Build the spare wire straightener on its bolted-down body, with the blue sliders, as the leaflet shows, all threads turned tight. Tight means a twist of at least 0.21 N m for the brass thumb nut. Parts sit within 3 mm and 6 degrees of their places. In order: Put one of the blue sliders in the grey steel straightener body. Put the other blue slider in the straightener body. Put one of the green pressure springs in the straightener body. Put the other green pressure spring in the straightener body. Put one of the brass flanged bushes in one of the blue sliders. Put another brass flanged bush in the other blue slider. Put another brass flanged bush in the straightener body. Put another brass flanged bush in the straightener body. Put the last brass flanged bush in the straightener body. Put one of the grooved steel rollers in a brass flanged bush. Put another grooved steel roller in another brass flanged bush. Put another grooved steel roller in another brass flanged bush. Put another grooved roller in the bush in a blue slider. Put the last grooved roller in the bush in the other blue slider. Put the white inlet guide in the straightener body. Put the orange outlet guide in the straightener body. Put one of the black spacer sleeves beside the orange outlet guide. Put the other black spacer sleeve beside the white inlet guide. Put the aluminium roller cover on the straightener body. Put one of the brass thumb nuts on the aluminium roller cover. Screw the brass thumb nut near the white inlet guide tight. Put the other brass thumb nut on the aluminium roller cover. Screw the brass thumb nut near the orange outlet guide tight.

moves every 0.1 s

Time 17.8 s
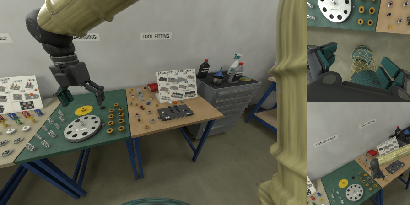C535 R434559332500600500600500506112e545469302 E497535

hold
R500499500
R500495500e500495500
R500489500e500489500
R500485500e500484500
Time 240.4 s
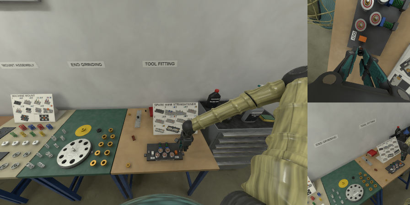C535 R555683357500600500495500600017e639541337 E483536

R499500500
hold
hold
hold
R500500499
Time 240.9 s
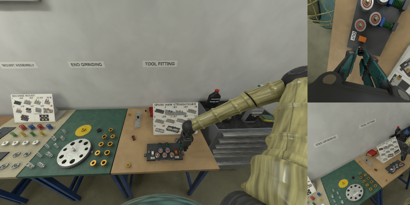C535 R555683357500600500495500600017e638541337 E483536

R499500499
R499501499
R499503500
R499505500
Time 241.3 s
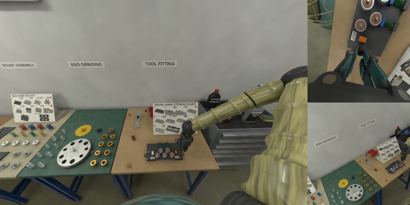C535 R555684357500600500495500600017e638541338 E483536

R499505500
R500505500
R500505499
R499505499
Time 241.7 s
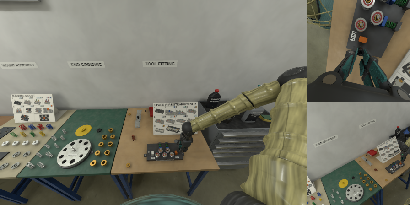C535 R555686357500600500495500600017e637542339 E483536

R499504500
R500504500e501505501
R500505500e500505502
R499505500e498504503
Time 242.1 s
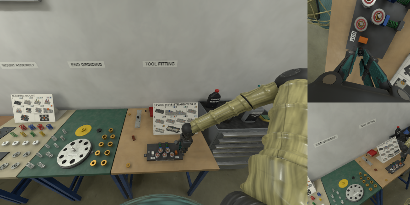C535 R555688357500600500495500600017e637544341 E483536

R499505500e498504503
R499505500e498504503
R500505499e497503503
R500505500e499504502
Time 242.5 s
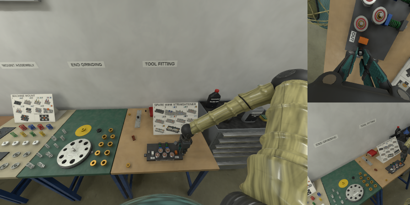C535 R555691357500600500495500600017e636545342 E483536

R499505500e499505502
R499505500e498504503
R500505500e498503503
R500505500e499504502
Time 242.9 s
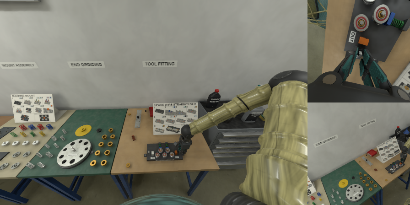C535 R555694357500600500495500600017e635547343 E483536

R500505500e499504502
R500503500e499504501
R499501500
hold
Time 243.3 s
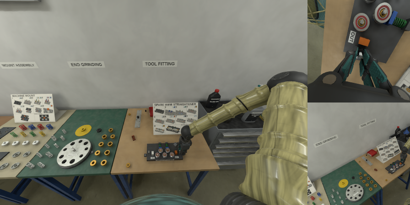C535 R555695357500600500495500600017e635548344 E483536

hold
R500500500500500500510
R500500500500501500505
hold
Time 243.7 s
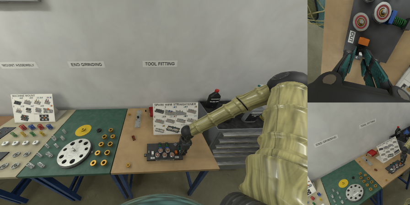C535 R555695357500600500496500600022e635548344 E483536

R499500499
R499497499
R499492499
R499482500
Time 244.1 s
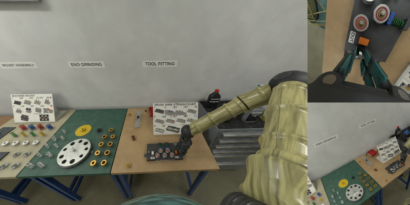C535 R555692357500600500496500600022e635547343 E483536

R499472500e507483487
R495464502e505479486
R487462507e497477492
R475466515e482477505
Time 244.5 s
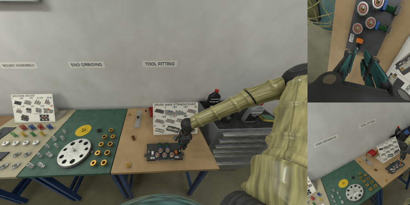C535 R551677360499600500496500600022e637538338 E483536

R462474523e466480520
R453480529499499499514e457482528
R449483531e453486529
R449483531500500500500e454489526
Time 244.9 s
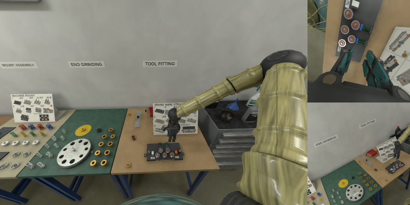C535 R531668372501600499496501600036e619530348 E483536

R449482530e456491523
R448482531e457495521
R448483532
R449484532
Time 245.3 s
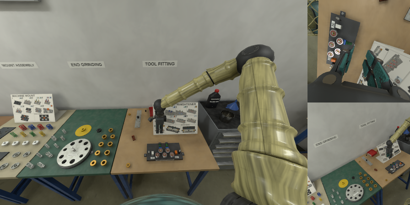C535 R508661386501600499496501600036e599527358 E483536

R450483534e460500515
R453485538e464506515
R460487543e467508514
R467490550e471512513
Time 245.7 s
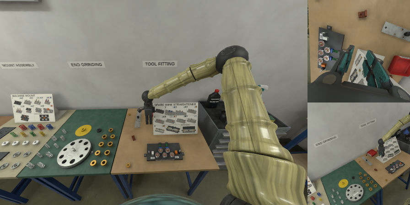C535 R488654404501600499496501600036e582529365 E483536

R476493556e475516512
R485495560e479519512
R493498562e482522512
R497501562e481524512
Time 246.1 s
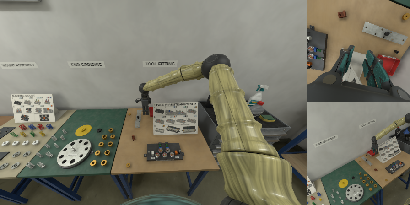C535 R482653430501600499496501600036e571537371 E483536

R499501562e480525511
R499500556e479523509
R500501546e480520507
R501501534e484515505
